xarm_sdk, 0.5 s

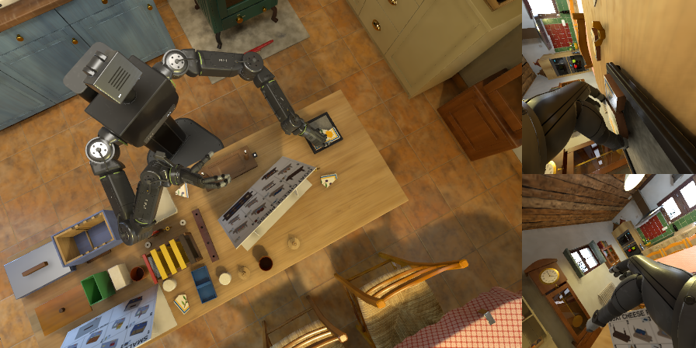R 489 -24 1330, 37 92 -11, 90 -32 29, 81, tips 13 -10 103, 18 89 104, 3 90 105, -11 90 102, -24 88 86. L 699 405 880, 37 71 -60, -89 46 -1, 46, tips 12 1 105, 12 -78 105, 5 -38 53, -8 -36 47, -18 -35 43. Base. Camera 696 -98 2203, -10 14 -98, 82 58 0
right.set_servo_cartesian([489.0, -23.9, 1330.5, 111.2, -71.8, 138.0])
right.set_gripper_position(850)
right.move_thumb(12.5, -10.4, 103.3)
right.move_index(17.7, 89.0, 104.3)
right.move_middle(3.3, 89.6, 105.3)
right.move_ring(-10.5, 89.9, 102.2)
right.move_little(-23.6, 87.9, 85.7)
left.set_servo_cartesian([699.2, 404.6, 880.2, -179.2, 53.2, -116.8])
left.set_gripper_position(485)
left.move_thumb(12.4, 1.0, 104.7)
left.move_index(12.5, -77.5, 105.4)
left.move_middle(5.2, -37.5, 52.8)
left.move_ring(-8.1, -35.8, 47.3)
left.move_little(-18.4, -35.1, 43.0)
base.move(0.0, 0.0, 0.0)

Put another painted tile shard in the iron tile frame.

right.set_servo_cartesian([488.9, -23.8, 1330.5, 110.9, -71.8, 138.2])
left.set_servo_cartesian([701.1, 403.0, 877.3, -179.1, 53.3, -116.7])
left.set_gripper_position(334)
left.move_thumb(12.9, -4.9, 105.2)
left.move_index(13.2, -71.5, 105.8)
left.move_middle(5.2, -37.6, 52.7)
left.move_ring(-8.2, -35.1, 47.0)
left.move_little(-18.2, -35.2, 43.0)
base.move(0.0, -0.1, 0.0)
